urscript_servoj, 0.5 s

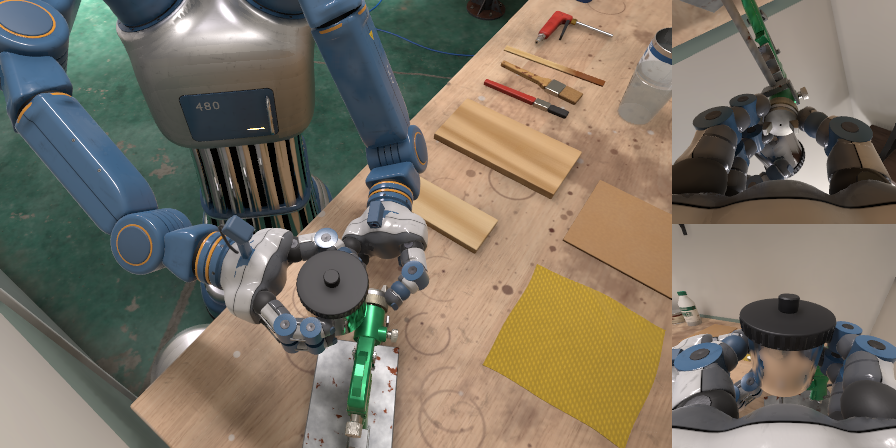R joints 9 84 43 52 60 34 -41, 713 145 218, 45 89 5, 89 -45 -5, 59, tips 0 -40 116, 15 42 117, -15 42 117. L joints -15 68 -46 96 -22 -76 -85, 689 204 159, 96 -29 -3, 28 88 39, 22, tips 0 23 115, 17 -21 117, -17 -22 116. Torso joints 253. Camera 946 128 687, -56 6 -83, 12 99 -1
servoj([0.1556, 1.4743, 0.7440, 0.9161, 1.0433, 0.5862, -0.7224]) # right
rq_move(124) # right
set_thumb([0.000, -0.040, 0.116]) # right
set_index([0.015, 0.042, 0.117]) # right
set_middle([-0.015, 0.042, 0.117]) # right
servoj([-0.2620, 1.1893, -0.7976, 1.6811, -0.3768, -1.3302, -1.4852]) # left
rq_move(206) # left
set_thumb([0.000, 0.023, 0.115]) # left
set_index([0.017, -0.021, 0.117]) # left
set_middle([-0.017, -0.022, 0.116]) # left
set_torso([0.253])

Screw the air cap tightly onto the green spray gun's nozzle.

servoj([0.1560, 1.4748, 0.7469, 0.9178, 1.0448, 0.5815, -0.7296]) # right
rq_move(157) # right
set_thumb([0.000, -0.026, 0.113]) # right
set_index([0.016, 0.028, 0.115]) # right
set_middle([-0.014, 0.028, 0.115]) # right
servoj([-0.4163, 1.3759, -1.0686, 1.6873, -0.2118, -1.4002, -2.1244]) # left
rq_move(240) # left
set_thumb([0.000, 0.008, 0.106]) # left
set_index([0.013, -0.008, 0.111]) # left
set_middle([-0.012, -0.012, 0.111]) # left
